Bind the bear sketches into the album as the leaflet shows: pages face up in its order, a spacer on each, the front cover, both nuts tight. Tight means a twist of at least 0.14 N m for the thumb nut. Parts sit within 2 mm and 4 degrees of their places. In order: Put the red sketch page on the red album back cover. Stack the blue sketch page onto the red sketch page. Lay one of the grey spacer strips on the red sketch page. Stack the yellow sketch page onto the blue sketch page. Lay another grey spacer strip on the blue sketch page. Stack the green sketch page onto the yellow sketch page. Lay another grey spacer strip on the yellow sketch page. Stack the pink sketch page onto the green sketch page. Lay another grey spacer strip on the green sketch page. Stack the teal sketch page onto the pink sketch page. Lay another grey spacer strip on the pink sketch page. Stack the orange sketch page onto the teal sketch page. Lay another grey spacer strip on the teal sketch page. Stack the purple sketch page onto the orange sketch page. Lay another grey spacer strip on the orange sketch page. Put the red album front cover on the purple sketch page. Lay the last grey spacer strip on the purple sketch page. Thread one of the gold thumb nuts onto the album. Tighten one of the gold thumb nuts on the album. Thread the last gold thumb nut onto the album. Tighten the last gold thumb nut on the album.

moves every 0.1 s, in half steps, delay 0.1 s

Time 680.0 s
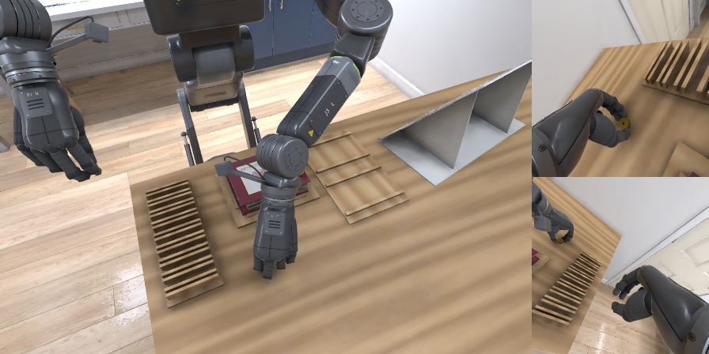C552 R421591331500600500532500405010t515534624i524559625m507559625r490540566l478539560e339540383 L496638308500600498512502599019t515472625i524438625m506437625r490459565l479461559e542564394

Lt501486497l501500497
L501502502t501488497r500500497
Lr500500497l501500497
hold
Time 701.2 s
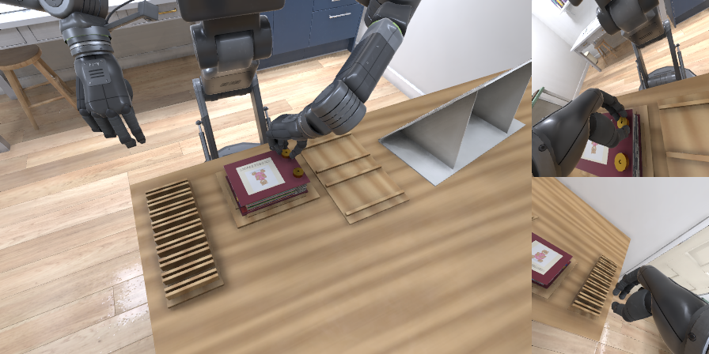C552 R434591350500600500532500405010t515534624i524559625m507559625r490540566l478539560e353540402 L508625370499600501560502420015t516468623i523439624m506437625r490457556l478458551e554560411

L497496502502534499500
L498496504t497481493
hold
hold
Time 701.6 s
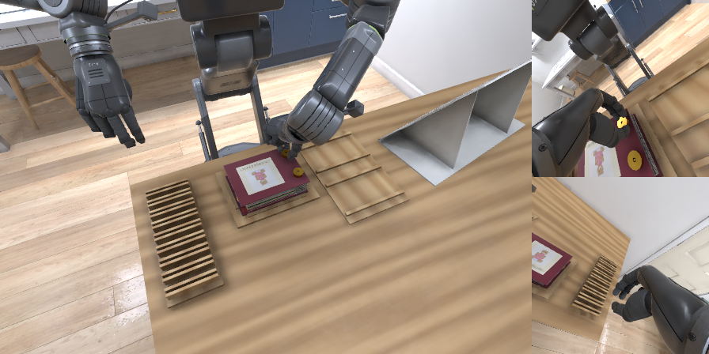C552 R434591350500600500532500405010t515534624i524559625m507559625r490540566l478539560e353540403 L508625371499600502540503408015t516468623i523439624m506437625r489457556l478458551e550559410

L497496502499498498500t497484495i499507498m500508497
L497496502500490500500t499493498i500503499m500503499
L497496502500452500500t500501500i500499500m500499500
L498496504499412498500e582506536
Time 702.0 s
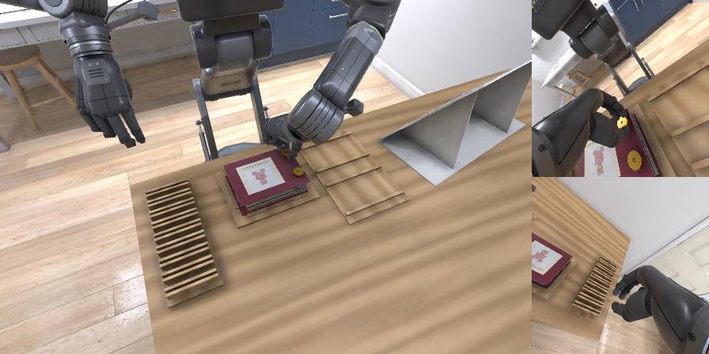C552 R434591350500600500532500405010t515534624i524559625m507559625r490540566l478539560e353540403 L508625370499600502546503411016t516469624i523438624m506437625r489457556l478458551e554560411

L500496504499392498500t500501500i499499500m500499500
L502498503500388500500t500501500i499499500m500497500e600502562
L502498503501386502500i500498500
L500498504501390502500
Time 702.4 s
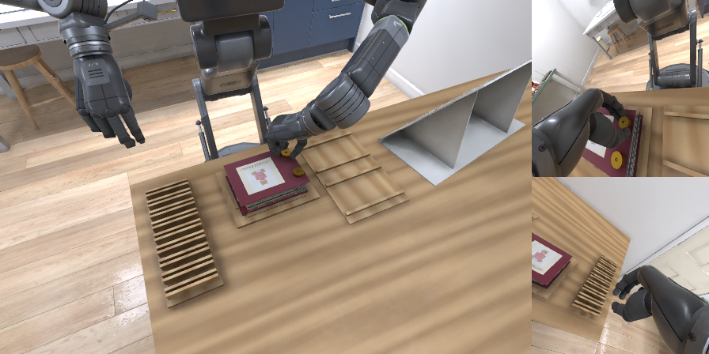C552 R434591350500600500532500405010t515534624i524559625m507559625r490540566l478539560e352540403 L508625370499600501595501469022t515472624i523435625m506434625r489457556l478458551e574560423

L500498504498406501500t501500499e561466545
L499498503498424501500i500501500
L501498502500432500500
L499498503500438500500
